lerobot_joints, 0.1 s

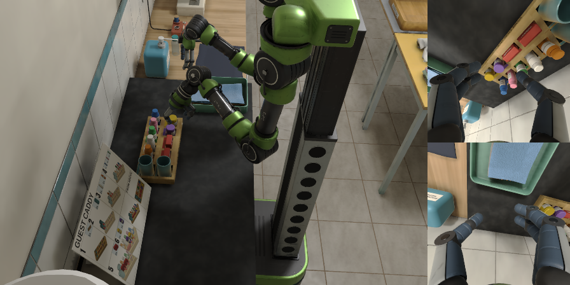R joints 22 -9 125 -23 -82 -132, 425 -385 202, 16 6 -98, -35 94 0, 54, tips 0 -36 145, 12 35 147, -12 35 147. L joints -47 0 113 -38 -93 -105, 417 -42 182, 11 -15 -98, 83 55 0, 60, tips 0 40 145, 12 -38 146, -12 -38 146. Torso joints 817. Base. Camera 234 1195 1416, 2 -67 -74, -100 -5 2
{"right_j1.pos": 21.6, "right_j2.pos": -8.7, "right_j3.pos": 125.4, "right_j4.pos": -22.9, "right_j5.pos": -82.3, "right_j6.pos": -132.3, "right_grip.pos": 43, "right_thumb_x.pos": 0.0, "right_thumb_y.pos": -36.4, "right_thumb_z.pos": 145.3, "right_index_x.pos": 11.5, "right_index_y.pos": 35.1, "right_index_z.pos": 146.7, "right_middle_x.pos": -11.5, "right_middle_y.pos": 35.2, "right_middle_z.pos": 146.7, "left_j1.pos": -46.6, "left_j2.pos": 0.0, "left_j3.pos": 112.8, "left_j4.pos": -37.9, "left_j5.pos": -93.2, "left_j6.pos": -104.9, "left_grip.pos": 48, "left_thumb_x.pos": 0.0, "left_thumb_y.pos": 39.5, "left_thumb_z.pos": 145.1, "left_index_x.pos": 11.5, "left_index_y.pos": -38.0, "left_index_z.pos": 146.2, "left_middle_x.pos": -11.5, "left_middle_y.pos": -38.1, "left_middle_z.pos": 146.3, "t1.pos": 816.8, "forward.pos": 0.0, "left.pos": 0.0, "turn_left.pos": 0.0}

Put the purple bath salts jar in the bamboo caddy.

{"right_j1.pos": 21.5, "right_j2.pos": -8.7, "right_j3.pos": 125.4, "right_j4.pos": -22.9, "right_j5.pos": -82.3, "right_j6.pos": -132.3, "right_grip.pos": 44, "right_thumb_x.pos": 0.0, "right_thumb_y.pos": -36.7, "right_thumb_z.pos": 145.4, "right_index_x.pos": 11.5, "right_index_y.pos": 34.8, "right_index_z.pos": 146.8, "right_middle_x.pos": -11.5, "right_middle_y.pos": 35.2, "right_middle_z.pos": 146.7, "left_j1.pos": -45.4, "left_j2.pos": -2.7, "left_j3.pos": 119.1, "left_j4.pos": -39.1, "left_j5.pos": -98.5, "left_j6.pos": -105.1, "left_grip.pos": 52, "left_thumb_x.pos": 0.0, "left_thumb_y.pos": 42.0, "left_thumb_z.pos": 145.1, "left_index_x.pos": 11.5, "left_index_y.pos": -40.7, "left_index_z.pos": 146.2, "left_middle_x.pos": -11.5, "left_middle_y.pos": -40.7, "left_middle_z.pos": 146.3, "t1.pos": 816.8, "forward.pos": 0.1, "left.pos": 0.1, "turn_left.pos": 0.0}
